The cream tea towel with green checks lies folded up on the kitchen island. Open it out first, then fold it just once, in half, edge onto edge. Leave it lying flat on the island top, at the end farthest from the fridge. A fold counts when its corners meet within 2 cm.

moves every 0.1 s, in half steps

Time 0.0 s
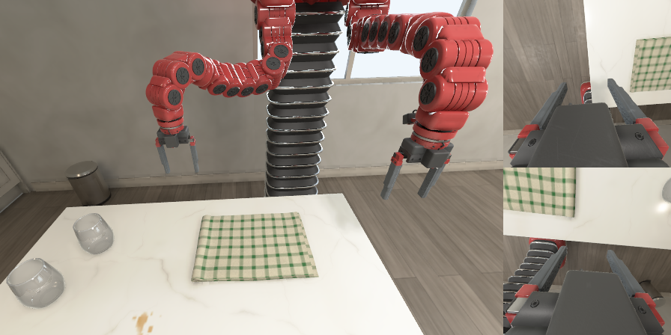C534 R446604401500600500400500495080e473541442 L591592354500600500400500496080e595511403

R503496503500500500460 L502498506
R491494493496526502460e495502489 L501498497494504500500e492518506
R471490477492570501460e489498479 L498498484487512501500e479536513
R457484464487606501470e497484462 L495496472478518500500e476550521
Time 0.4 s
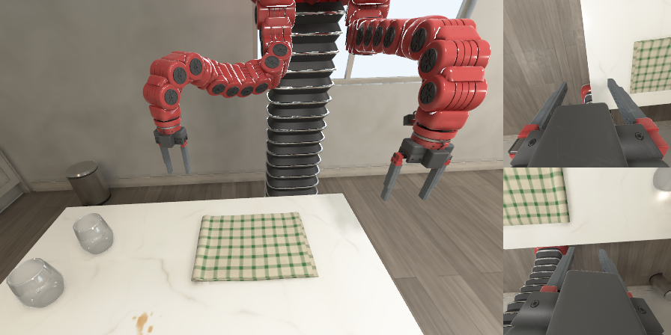C534 R443603399500600498402500519040e472541441 L590592352499600496400499500080e593513404

R454482456486622502500 L495496467476520499500e481548523
R464482450484626502500 L499496466476518499500e488528518
R474480444482626503500 L502496469477514501500e492520516
R503476434479624502500 L513496473479508502500
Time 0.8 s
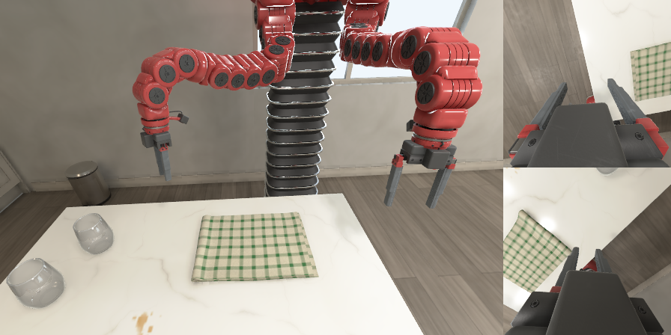C534 R436601389495599490443505582031e476534431 L590592346498598482401500510080e590520408

R538476424476618499500 L525498481481502501500
R558478431477598497500 L532498489486496502500
R558482448481568495500e556490479 L530496494
R546486470487546495500e525526507 L525496498494496500500
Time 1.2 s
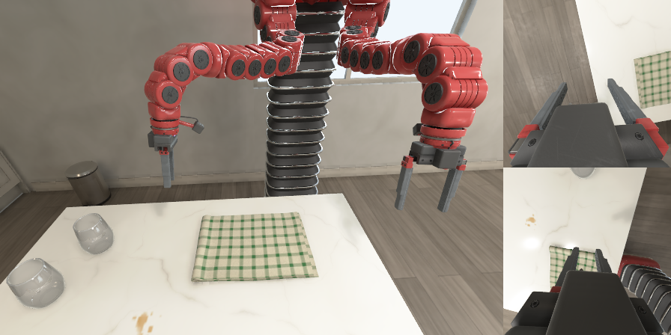C534 R444597378489598482495517598031e487527425 L595592343497597474400500509080e592525411

R545490477490532496500e506550519 L520498502
R542494481491528495500e498548520 L519498503497496499500
R552496479491530493500e500540515 L520498502498496501500
R572490466486542488500e502536514 L532498500496494502500
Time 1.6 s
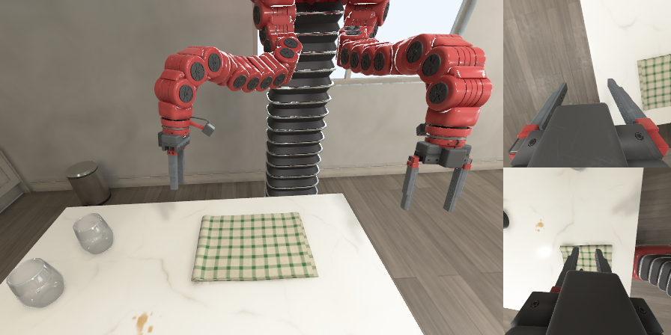C534 R452596373488597479515523596031e488535428 L598591343498596472400500507080e594525412

R598490459482554484500e512534512 L545498499496492502500
R617488453481560480500e516532506 L548498500496492500500
R623488451481560475500e518528497 L544498501496492500500
R620490450482558473500e518530486 L533498501
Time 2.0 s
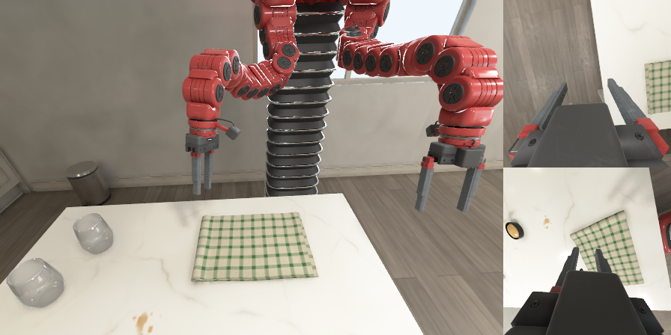C534 R472594365491596472550529582031e490540431 L606592342499595470400500502080e598526412

R616492450482554473500e528526480 L522498502498496501500
R609494450484550472500 L512498502498498501500
R604494453485546474500 L508498503
R601498456487542473500
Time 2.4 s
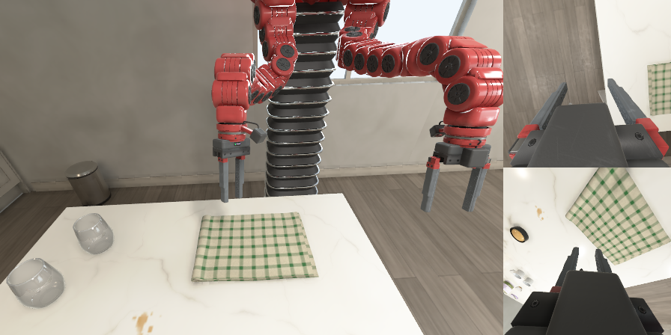C534 R491594355496594465576525560031e496544427 L608592342499595469400500501080e600526413

R599500457487538475500
R601502456488536472500
R601504456491532473500
R602508460493528473500
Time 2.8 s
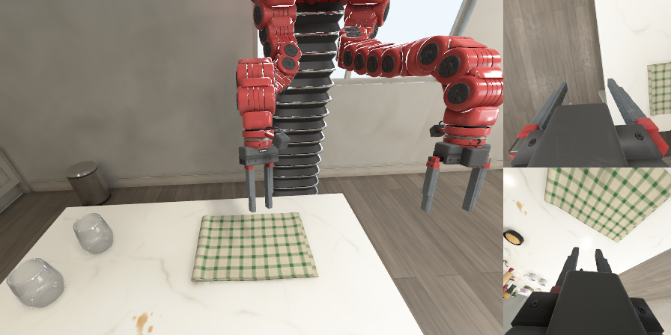C534 R506595348503592460589516542031e506545424 L608592342499595469400500501080e600527413

R602510460494524474500
R599512463494522476500
R593512468495516478500
R565508479
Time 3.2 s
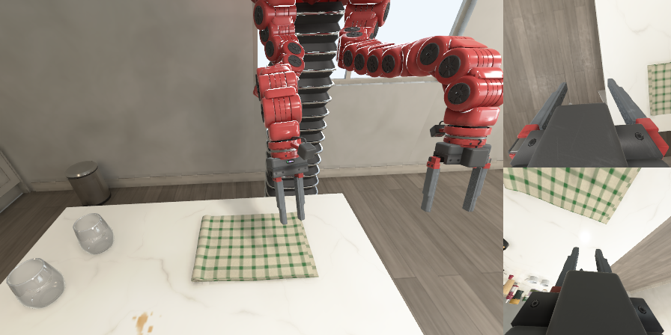C534 R526598341512590457596501529031e516546420 L608592342499595469400500501080e600527413

hold
hold
hold
hold
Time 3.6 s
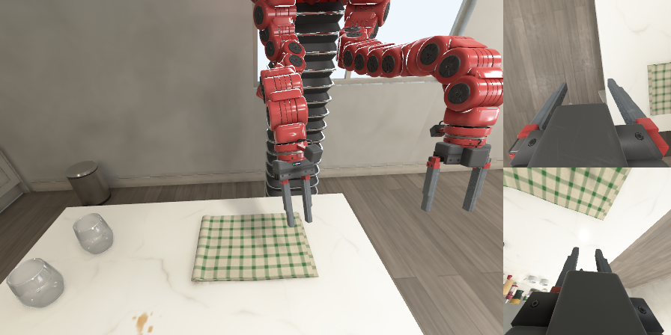C534 R528598340512589456596500528031e518547419 L608592342499595469400500501080e600527413

hold
R500496504 L502496506
R500496506
hold
R500496504
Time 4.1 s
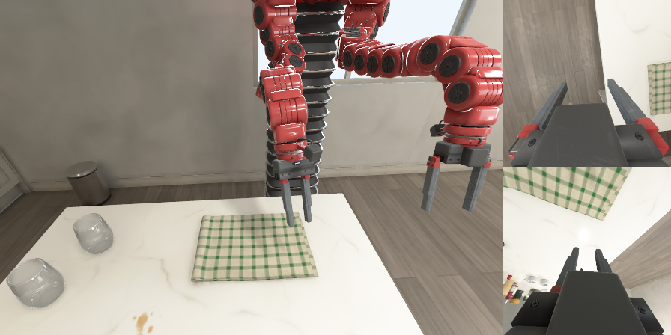C534 R528598340512589456596501528031e518547419 L608591342499595469400500501080e600527413

hold
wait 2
R501500502 L502502504
R499510503e505514496 L502512504e500514496
R500526504e503530497 L500528504e500530496
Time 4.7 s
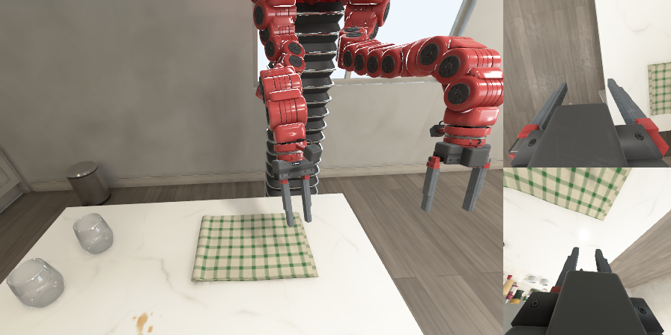C534 R528598340512589456596501528031e518548419 L608592342499595469400500501080e600527413

R500544504e503546497 L500544504e498546496
R501556502e505554496 L501556502e500554496
R501564502e505560496 L501564502e500560496
R501560502e505558496 L502558504e500558496
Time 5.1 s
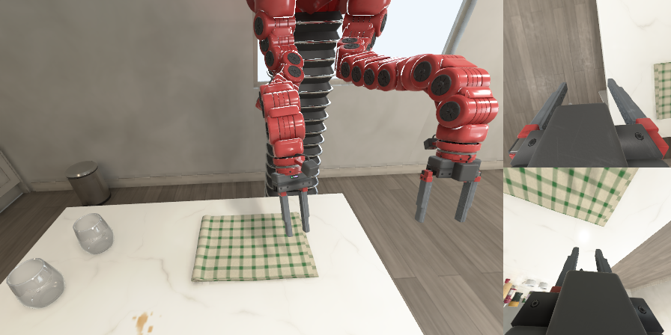C534 R528608340512589456596500528031e518557419 L608602342500595469400500501080e600537413

R502554504e505554496 L502554504e499556498
R502550504e505552496 L500550504e498554496
R502552504e505554496 L499554503e500554496
R499552503e505554496 L501552502e500554496
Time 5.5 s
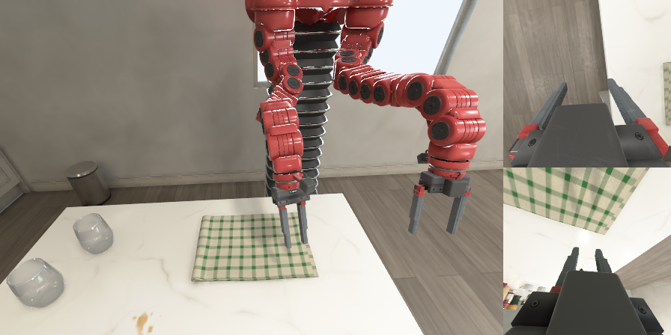C534 R528618341512589456596500528031e518567420 L608612343499595469400500501080e600547413

R499552503e505552496 L501552502e500552496
R501546502e504550494 L501546502e500550496
R501534502e504542494 L500536504e498542496
R501518502 L502520504e502526495
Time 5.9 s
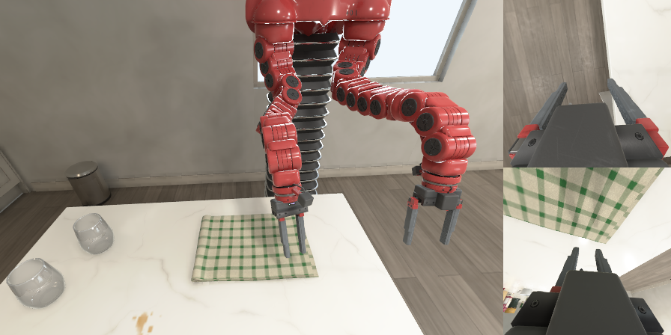C534 R528627340512589456596500528031e518576419 L608620342499595469400500501080e600556413

hold
hold
hold
hold
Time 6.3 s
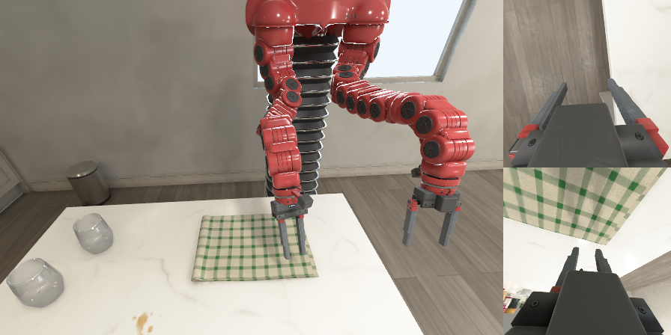C534 R528628340512589456596501528031e518577419 L608622343499595469400500501080e600557413

R510520502 L499498503
R520540502
R526552504499502498500
R521548504
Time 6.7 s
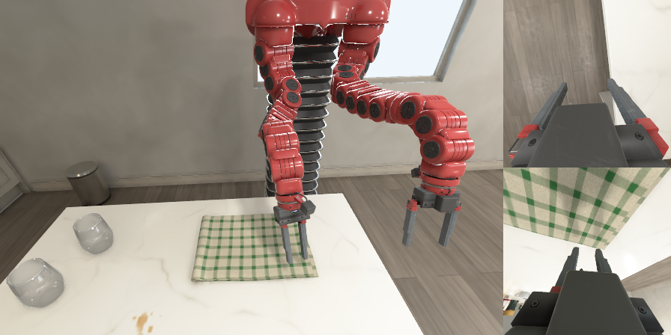C534 R531634340513589457596500528031e520581420 L608622342499595469400500501080e600557413

R512538502
R505528502500500500500
hold
hold
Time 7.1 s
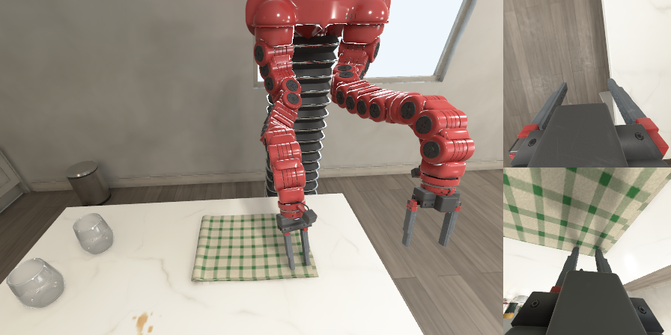C534 R532640340513589457596500528031e521584420 L608622342499595469400500501080e600557413

R499498503
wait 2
R501500502
hold
R501502502
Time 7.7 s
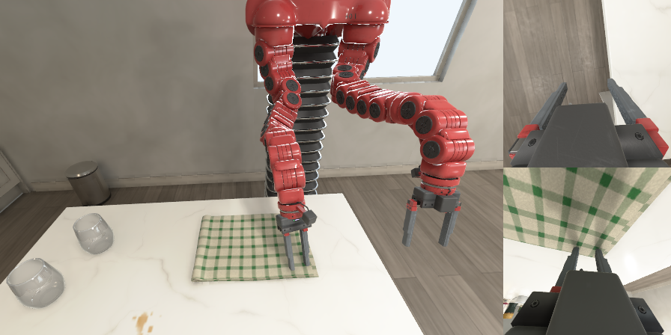C534 R532640340513589456596500528031e521584420 L608622342499595469400500501080e600557413

R501502502
R501504502
hold
R501502502
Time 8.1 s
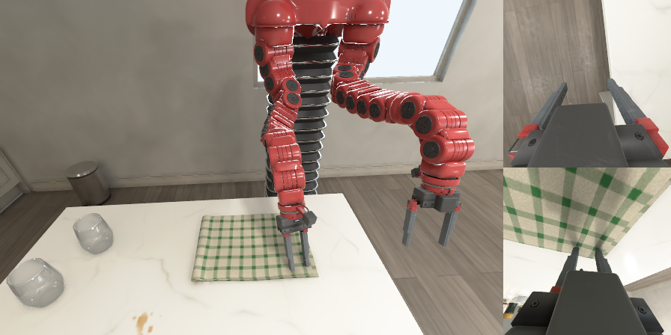C534 R532641340513589456596500528031e521585420 L608622343499595469400500501080e600557413

hold
R501504502
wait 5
R499504503500500500495
hold
hold
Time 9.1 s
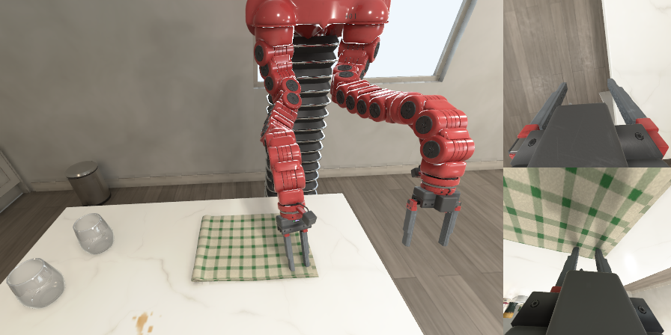C534 R532641340513589456596500528027e521585420 L608622343499595469400500501080e600557413

R501504502502500499495
hold
R501506502500500500495
hold
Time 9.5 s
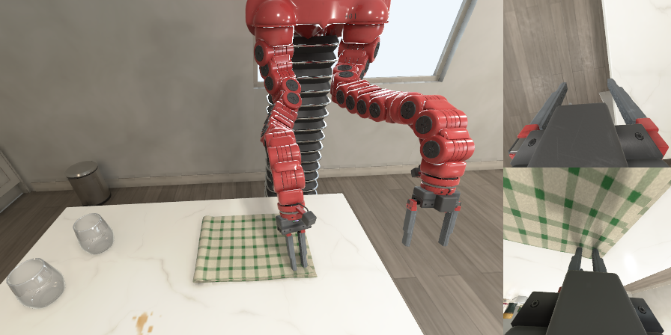C534 R532641340513589456596500528019e521585420 L608622343499595469400500501080e600557413

R502504504500502500495
hold
R501504502502500499496
hold
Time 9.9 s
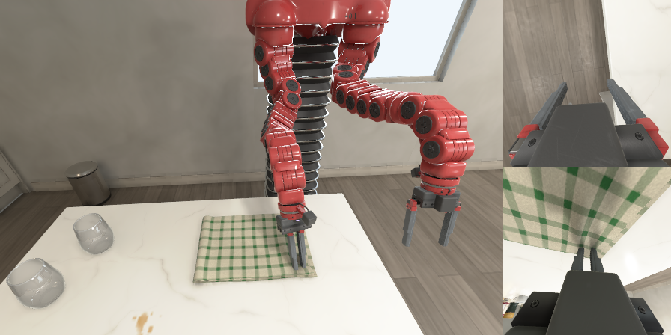C534 R532641341513589456596500527011e521585421 L608622343499595469400500501080e600557413

R501506502500500500497
hold
R501504502500500500497
hold
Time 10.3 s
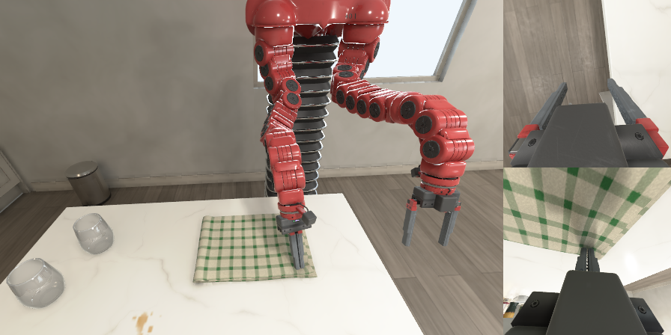C534 R532641341513589456596500527001e521585421 L608622343499595469400500501080e600557413

hold
R501506502
hold
R501504502
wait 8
R501506502
hold
R501504502
hold
hold
hold
hold
hold
hold
R501506502
hold
R501504502
hold
hold
hold
hold
hold
R501506502
hold
R501504502
hold
hold
hold
hold
hold
R501498502500500500534
hold
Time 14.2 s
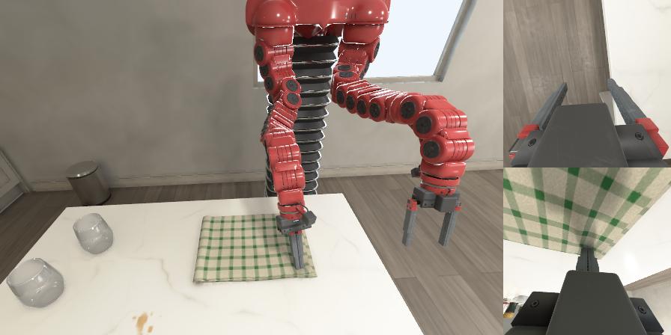C534 R532641341513589456596500528001e521585421 L608622343499595469400500501080e600557413

hold
hold
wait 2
R499498503
R499496503
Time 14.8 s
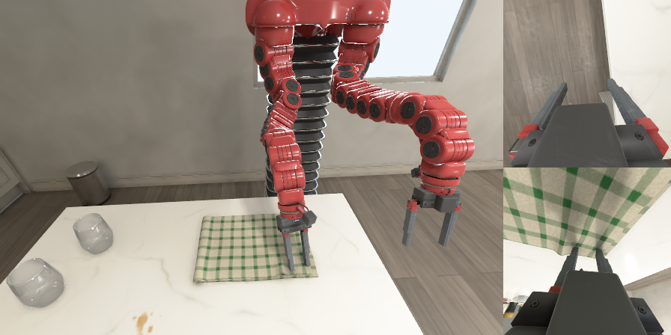C534 R532641340513589456596500528034e521585421 L608622343499595469400500501080e600557413

R502492504
R502490506502500499500
R503494507
R502504506
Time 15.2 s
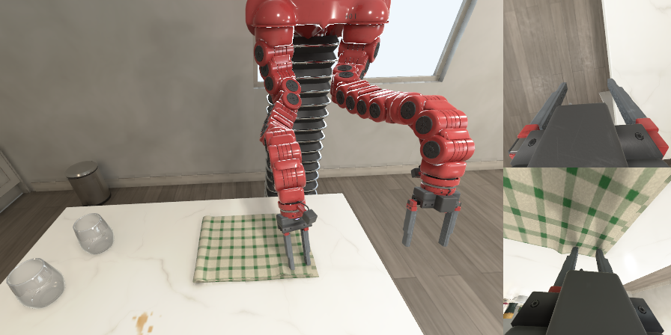C534 R532640341513589457596499528034e521584421 L608622342499595469400500501080e600557413

R500510504501500502500
hold
R502502504
hold
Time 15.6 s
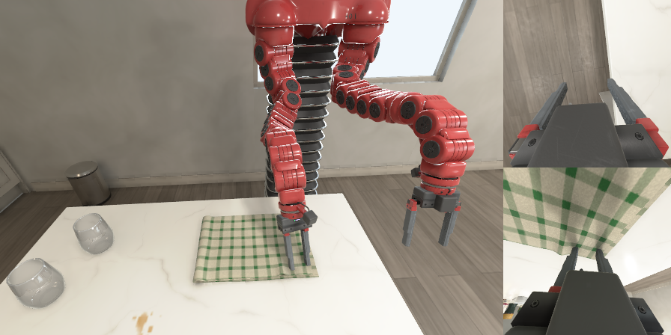C534 R532641341512589457596500528034e521585421 L608622343499595469400500501080e600557413

hold
hold
hold
R501504502
hold
R501506502
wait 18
R502506504500500500495
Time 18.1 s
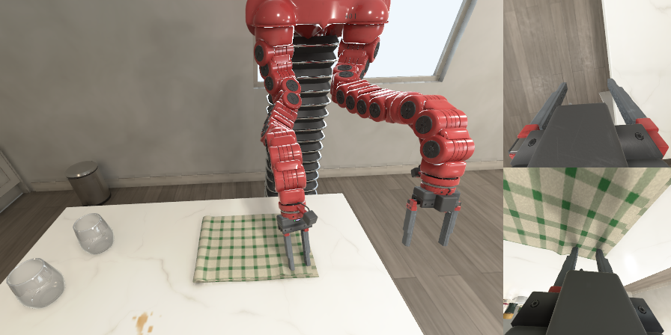C534 R532641341512589457596500528034e521585421 L608622343499595469400500501080e600557413

hold
hold
R499506503502500499495
hold
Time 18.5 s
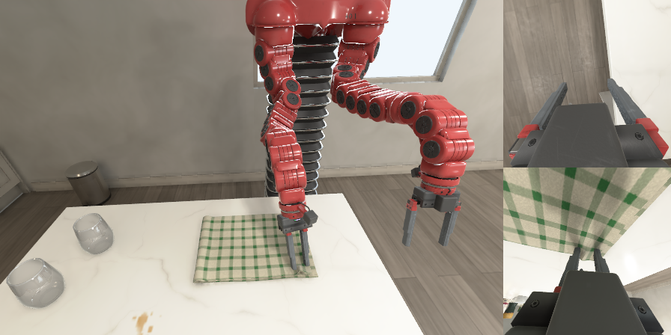C534 R533641341513589456596500528025e521585421 L608622343499595469400500501080e600557413

R498506501500500500495
R499506503
R499506503501500502495
hold
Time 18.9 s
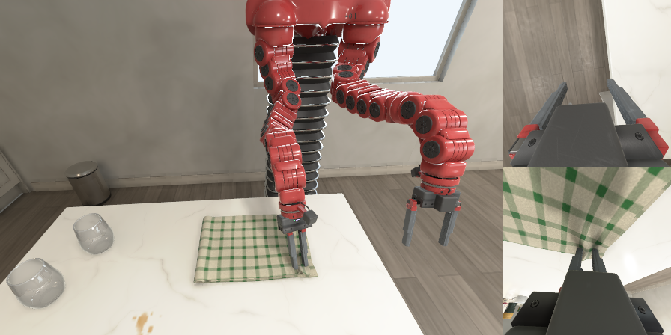C534 R533641341513589456596500528017e521585421 L608622343499595469400500501080e600557413

R498508501503500501495
hold
R499506503500500500496
hold
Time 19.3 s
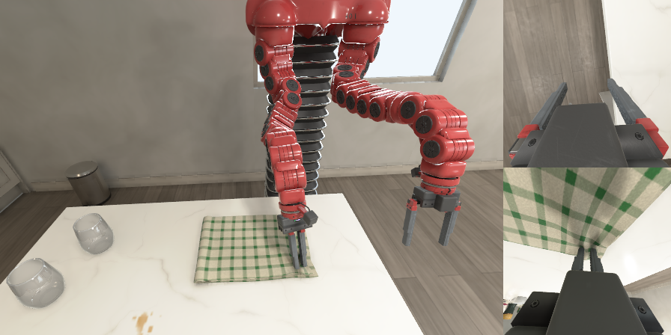C534 R533641341513589457596500528011e521585421 L608622343499595469400500501080e600557413

R498506501500500500497
hold
R496508502501500502497
hold
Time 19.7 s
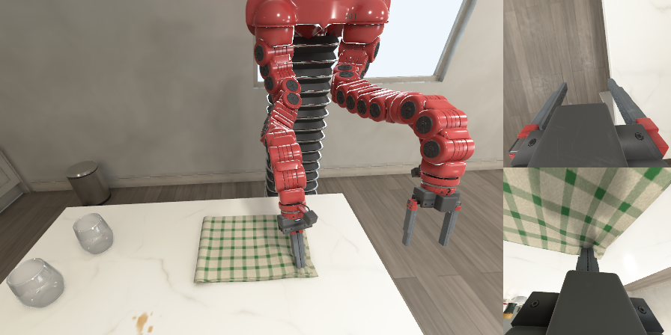C534 R533641341513589456596500528000e521585421 L608622343499595469400500501080e600557413

R499506503
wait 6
R499508503
hold
R499506503
hold
hold
hold
hold
hold
R499508503
hold
R499506503
hold
hold
hold
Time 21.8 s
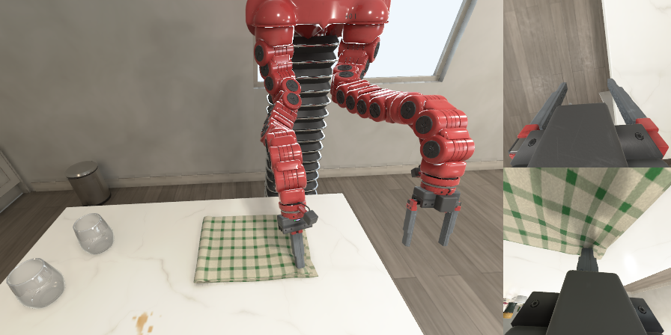C534 R533641341513589456596500528000e521585421 L608622343499595469400500501080e600557413

hold
hold
R499508503
hold
R499506503
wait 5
R499508503
hold
hold
hold
R501498502500500500540
R501498502500500500540
R500500500500500500540
